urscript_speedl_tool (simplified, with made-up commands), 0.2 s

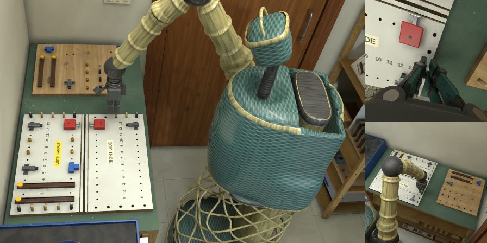R -106 1402 1370, 0 100 0, -14 0 99, 8. Base. Camera 1472, 10 72 69, 99 -14 0

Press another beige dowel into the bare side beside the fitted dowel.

speedl(in_tool([0.001, 0.000, 0.025, 0.00, 0.00, 0.00]), a=5)
rq_move(255)
set_base([0.000, 0.000, 0.00])
